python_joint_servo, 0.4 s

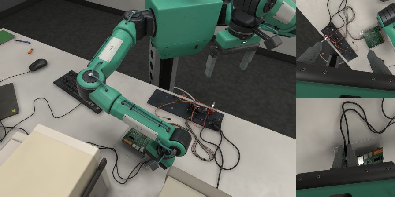R joints 85 40 -97 84 74 -109 88, 625 -355 41, -20 -49 -85, -65 -58 49, 8. L joints 110 -1 -71 65 -78 115 -108, 572 -85 416, 0 0 -100, 0 -100 0, 110. Torso joints 523. Camera 955 -455 806, -63 20 -75, 29 96 1
right.servo_j([1.478, 0.695, -1.693, 1.457, 1.292, -1.896, 1.544])
right.gripper.move(0.008)
left.servo_j([1.922, -0.010, -1.235, 1.138, -1.370, 2.007, -1.890])
left.gripper.move(0.110)
torso.move(0.523)

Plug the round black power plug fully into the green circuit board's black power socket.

right.servo_j([1.498, 0.693, -1.732, 1.464, 1.316, -1.874, 1.556])
right.gripper.move(0.005)
left.servo_j([1.920, -0.009, -1.236, 1.141, -1.370, 2.006, -1.889])
